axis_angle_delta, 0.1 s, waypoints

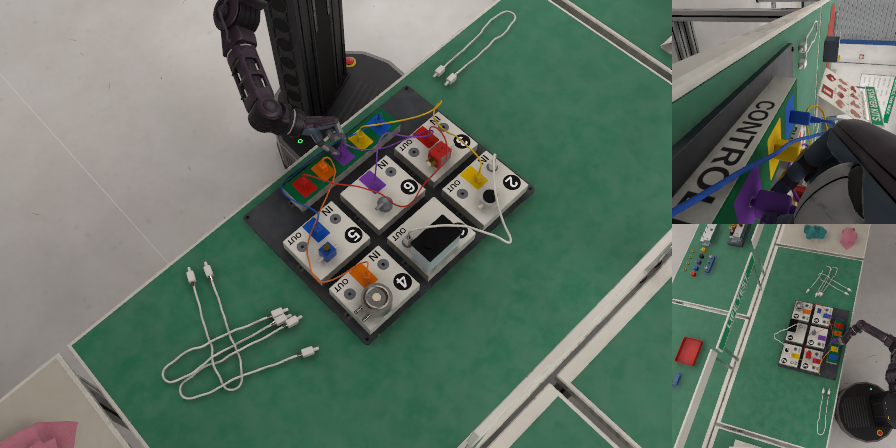R 269 -496 61, 72 -22 -66, 34 94 6, 4, tips 11 29 104, 14 52 105, 6 38 52, -8 36 47, -18 35 43. Base. Camera 739 -1257 1486, -24 37 -90, 89 46 -5

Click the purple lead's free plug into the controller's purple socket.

position: 0.0 -0.1 -0.8; rotation: -0.09 0.96 -0.28 0.4; gripper: 0.0; thumb: 0.4 1.4 -0.5; index: 0.2 -1.7 -0.6; middle: 0.0 0.0 0.1; ring: 0.0 -0.1 0.0; little: 0.0 0.0 0.0
base: 0.0 0.0 0.0
